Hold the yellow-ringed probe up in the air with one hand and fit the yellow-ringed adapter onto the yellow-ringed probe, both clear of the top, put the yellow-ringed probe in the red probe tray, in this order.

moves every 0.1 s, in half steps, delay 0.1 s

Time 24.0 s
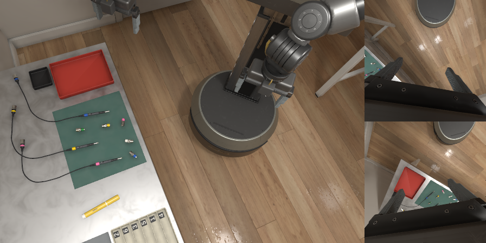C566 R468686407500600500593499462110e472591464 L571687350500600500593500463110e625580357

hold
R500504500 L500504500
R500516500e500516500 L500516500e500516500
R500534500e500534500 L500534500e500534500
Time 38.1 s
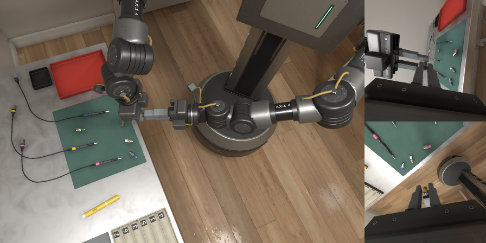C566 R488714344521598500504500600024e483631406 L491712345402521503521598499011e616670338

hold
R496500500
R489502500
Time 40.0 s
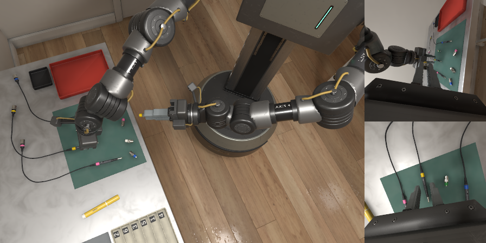C566 R440743330470595491472500596025e495665387 L491712345402521503521598499011e616670338

hold
R501500498
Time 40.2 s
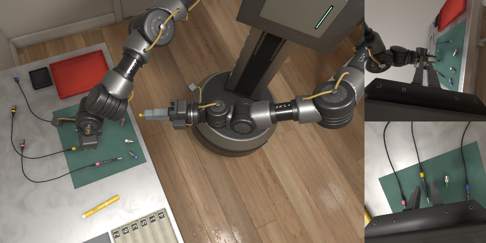C566 R440743330470595491472500596025e494665387 L491712345402521503521598499011e616670338

hold
hold
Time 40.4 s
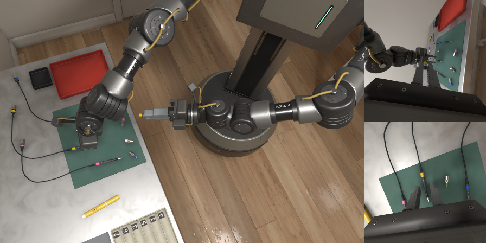C566 R440743330470595491472500596025e495665387 L491712345402521503521598499011e616670338

R500504500
R500510500
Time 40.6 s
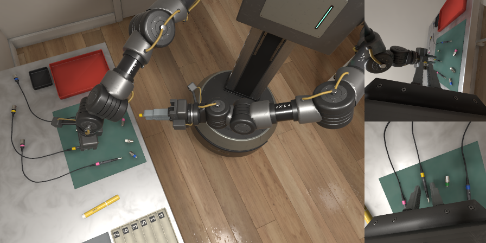C566 R440743330470595491472500596025e495665387 L491712345402521503521598499011e616670338

R501518498
R502522496
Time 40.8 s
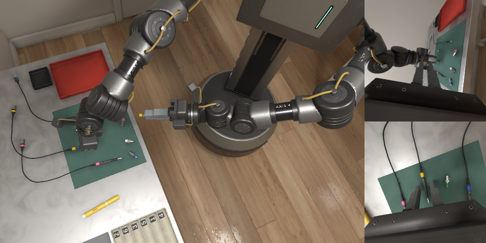C566 R440744330470595491472500596025e495666387 L491712345402521503521598499011e616670338

R501520498
R500514500
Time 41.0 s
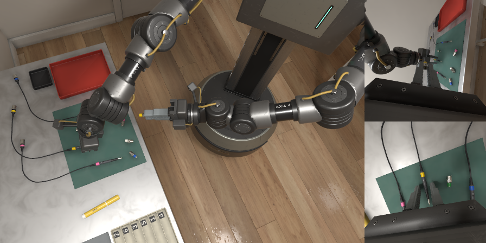C566 R440747329470595491472500596025e496669386 L491712345402521503521598499011e616670338

hold
R500504500500498500500
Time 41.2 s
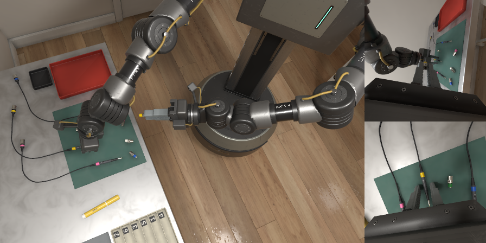C566 R440748329470595491472500596025e497670386 L491712345402521503521598499011e616670338

R500500500
R500500500500500500475
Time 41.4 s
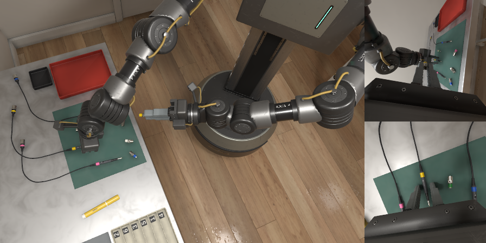C566 R440748329470595491471500596025e497670386 L491712345402521503521598499011e616670338

hold
hold
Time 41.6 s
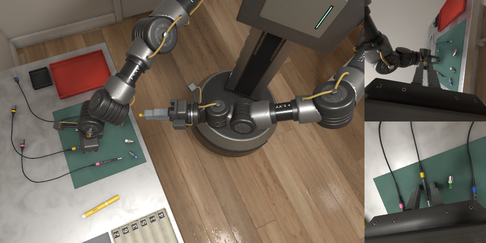C566 R440748329470595491472500596025e497670386 L491712345402521503521598499011e616670338

hold
hold
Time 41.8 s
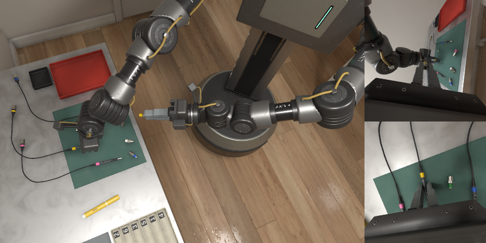C566 R440748329470595491472500596009e497670386 L491712345402521503521598499011e616670338

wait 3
R502490501
R502476501
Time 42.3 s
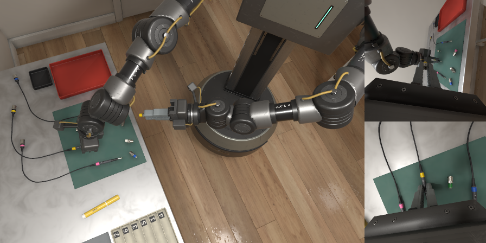C566 R440748329470595491472500596009e496669386 L491712345402521503521598499011e616670338

R507450503
R512430507
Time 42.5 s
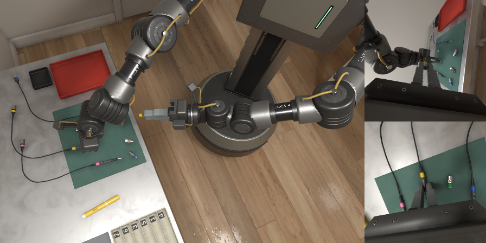C566 R440746329470595491471500596009e496668386 L491712345402521503521598499011e616670338

R523410512
R533408520502504496500
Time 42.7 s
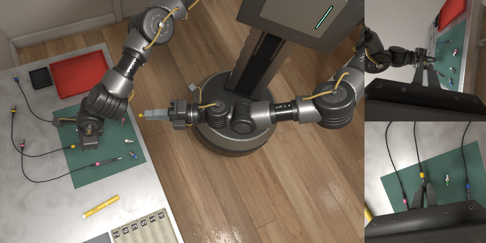C566 R441740329470595491472500596009e493662388 L491712345402521503521598499011e616670338

R549418529502512490500
R563438537502522484500
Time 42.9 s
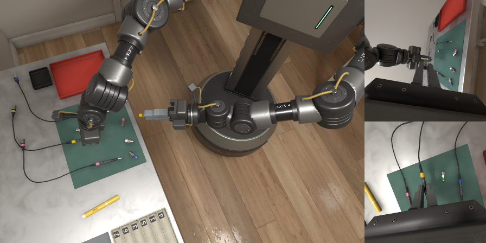C566 R445729332471595491473501596009e488650394 L491712345402521503521598499011e616670338

R575454544501528481500e475444539
R579464548503532477500e480446537
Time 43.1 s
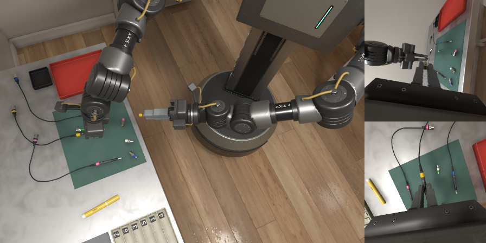C566 R451724335475597494481502598009e486645398 L491712345402521503521598499011e616670338

R579472548505532478500e489448532
R575476542506528481500e496452524
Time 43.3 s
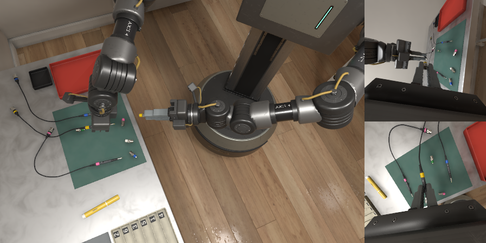C566 R459720340482598496491502600009e484640402 L491712345402521503521598499011e616670338

R566482530505520487500
R552486515503512493500
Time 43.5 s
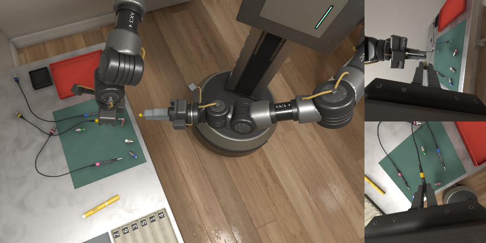C566 R465718344487599499500501600009e484636404 L491712345402521503521598499011e616670338

R537492505e506482502
R523496501e509480499
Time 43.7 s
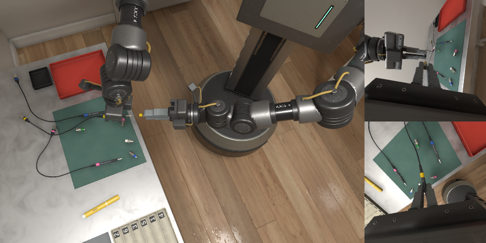C566 R470717345489599500503500600009e484634404 L491712345402521503521598499011e616670338

R513498499
hold
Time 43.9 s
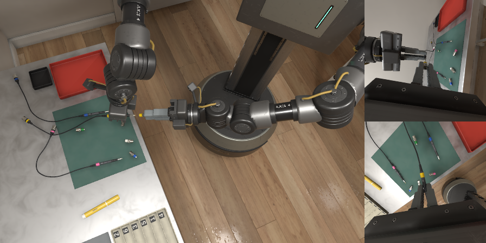C566 R472716345489599501504500600009e485633404 L491712345402521503521598499011e616670338

R502498501
hold
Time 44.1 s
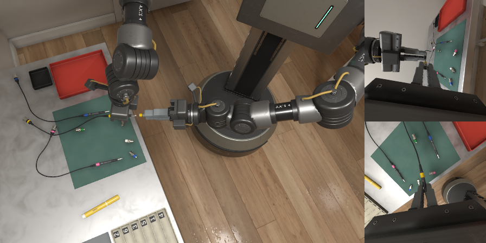C566 R473716345489599501504500600009e485632404 L491712345402521503521598499011e616670338

hold
L500500500
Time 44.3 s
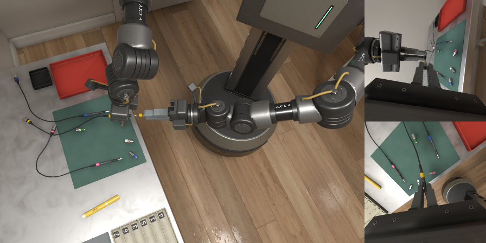C566 R472716345489599501504500600009e485632404 L491712345402521503521598499011e616670338

L496502500
L491502501
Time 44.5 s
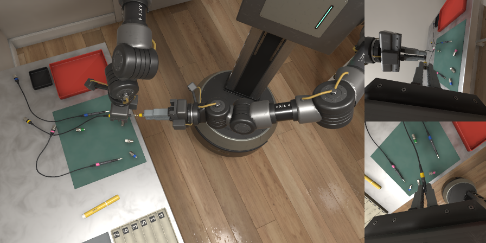C566 R472716345489599501504500600009e485632404 L491712345402521503521598499011e616670338

L487502501
L487502499
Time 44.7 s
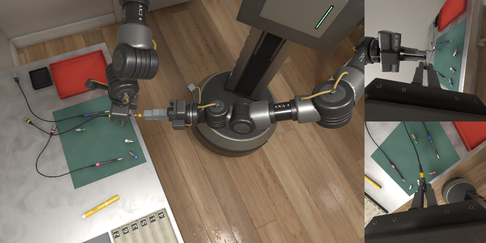C566 R472716345489599501504500600009e485632404 L490712345402521503521598499011e614671339

L489502500
L489502500
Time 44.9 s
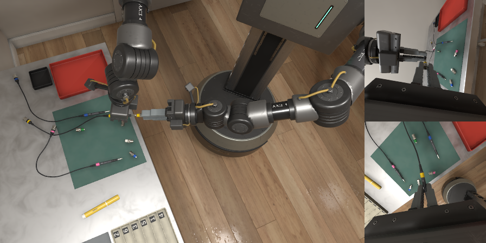C566 R472716345489599501504500600009e485632404 L488713345402521503521598499011e614672340

L489502500
L487502501
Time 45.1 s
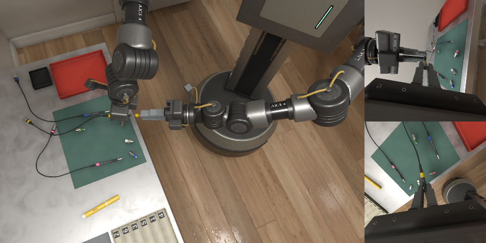C566 R472716345489599501504500600009e485633404 L488713345402521503521598499011e613672341

L487502501
L487502501
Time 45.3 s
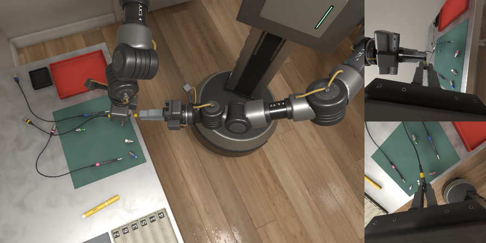C566 R472716345489599501504500600009e485632404 L487713345402521503521598499011e612672341

L487502499
L487504501
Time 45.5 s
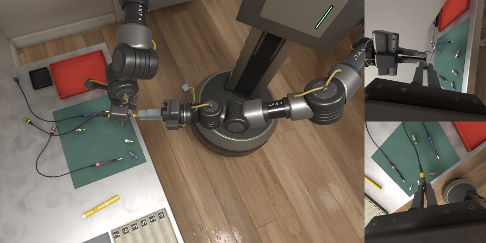C566 R472716345488599501504500600009e485633404 L486713345402521503521598499011e611673342

L485504500
L484502502
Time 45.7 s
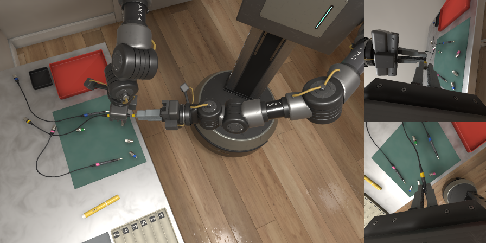C566 R471716345488599501504500600009e485633404 L485714345402521503521598499011e610674343

hold
hold
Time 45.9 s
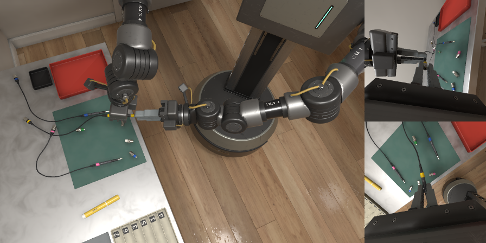C566 R472716345488599501504500600009e485633404 L484714345402521503521598499011e610674344

hold
L502498501
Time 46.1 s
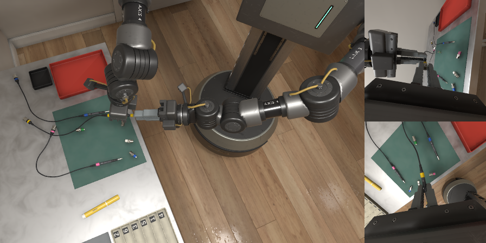C566 R471716345488599501504500600009e485633404 L484714345402521503521598499011e610674344

L504498500
L506498500
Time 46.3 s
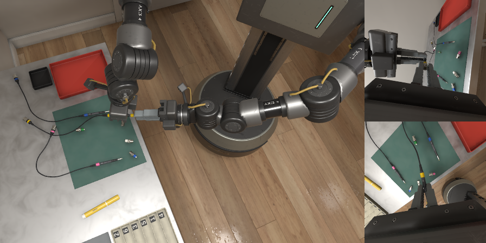C566 R472716345488599501504500600009e485633404 L484714345402521503521598499011e610674344

L506498500
hold
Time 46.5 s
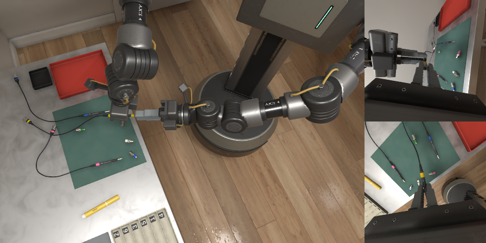C566 R472716345489599501504500600009e485632404 L484714345402521503521598499011e610674343

L504498502
hold
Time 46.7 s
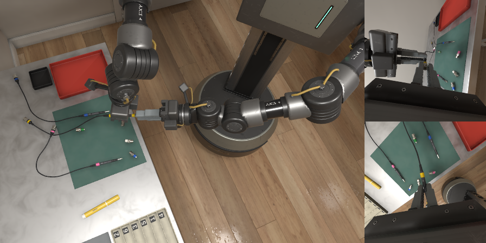C566 R473716345489599501503500600009e485632404 L485713345402521503521598499011e610673343

hold
L502500501500500500517
hold
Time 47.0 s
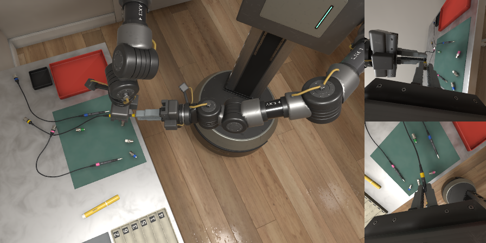C566 R473716345489599501503500600009e485632404 L485713345402521503521598499011e611673343

hold
hold
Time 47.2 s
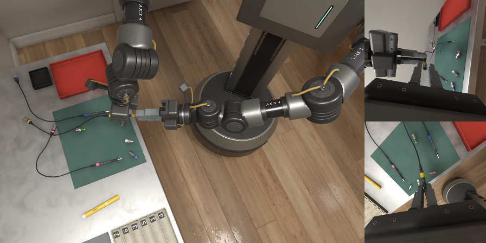C566 R472716345489599501504500600009e485632404 L485714345402521503521598499028e611673343

R500500500 L503498499
R496500500 L509496499
